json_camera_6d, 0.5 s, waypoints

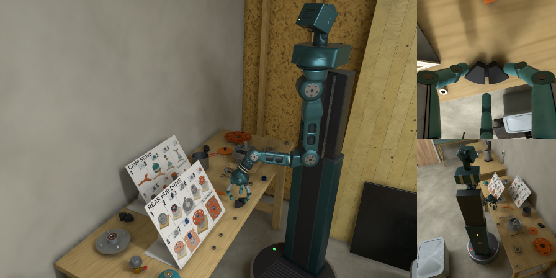R 161 300 1591, 2 91 42, 96 -13 23, 65, tips 0 -41 153, 35 20 153, -35 20 152. Base. Camera 996, -2 -91 -42
{"arm": {"position": [0.161, 0.300, 1.591], "rotation": [-0.264, -0.401, 0.877, 0.964, -0.130, 0.231], "gripper": 0.065, "thumb": [0.000, -0.041, 0.153], "index": [0.035, 0.020, 0.153], "middle": [-0.035, 0.020, 0.152]}, "base": [0.000, 0.000, 0.000]}

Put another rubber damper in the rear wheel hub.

{"arm": {"position": [0.161, 0.322, 1.601], "rotation": [-0.264, -0.403, 0.877, 0.964, -0.137, 0.228], "gripper": 0.065, "thumb": [0.000, -0.041, 0.153], "index": [0.035, 0.020, 0.153], "middle": [-0.035, 0.020, 0.153]}, "base": [0.000, 0.000, 0.000]}
